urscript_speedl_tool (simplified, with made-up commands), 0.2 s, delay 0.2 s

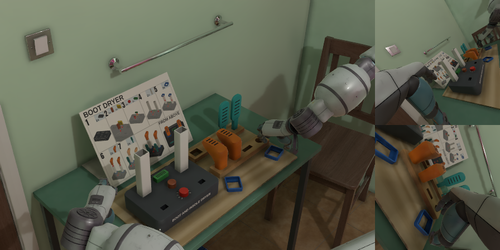R 342 1109 1463, 22 86 46, -85 -6 53, 64, tips 22 16 153, 30 100 154, 6 100 154. L -220 972 945, 0 91 42, 0 42 -91, 119, tips 22 14 152, 30 -130 154, 6 -130 154. Base. Camera 1183, 0 58 82, 100 0 0

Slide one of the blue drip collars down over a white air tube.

right: speedl(in_tool([-0.002, -0.001, 0.002, 0.00, 0.00, 0.00]), a=5)
right: rq_move(117)
right: set_thumb([0.000, 0.000, 0.000])
right: set_index([0.000, 0.000, 0.000])
right: set_middle([0.000, 0.000, 0.000])
left: speedl(in_tool([0.000, 0.000, 0.000, 0.00, 0.00, 0.00]), a=5)
left: rq_move(0)
left: set_thumb([0.000, 0.000, 0.000])
left: set_index([0.000, 0.000, 0.000])
left: set_middle([0.000, 0.000, 0.000])
set_base([0.000, 0.000, 0.00])
